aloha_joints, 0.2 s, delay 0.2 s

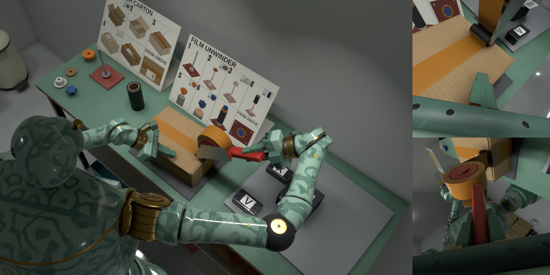R joints 46 89 -39 80 -78 129 -36, 353 -451 286, -7 86 -51, -24 -51 -83, 22. L joints 49 3 -65 101 -155 73 -22, 391 -187 128, 15 -76 -64, -98 -19 0, 0. Torso joints 368. Base. Camera -283 -457 1312, 54 12 -83, 22 -97 1
[0.857, 0.058, -1.137, 1.761, -2.704, 1.276, -0.387, 0.00, 0.807, 1.554, -0.678, 1.397, -1.366, 2.247, -0.622, 0.20, 0.368, 0.000, 0.000, 0.000]

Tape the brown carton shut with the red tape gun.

[0.857, 0.057, -1.141, 1.753, -2.704, 1.279, -0.389, 0.00, 0.775, 1.566, -0.705, 1.330, -1.371, 2.296, -0.753, 0.00, 0.368, 0.000, 0.000, -0.001]
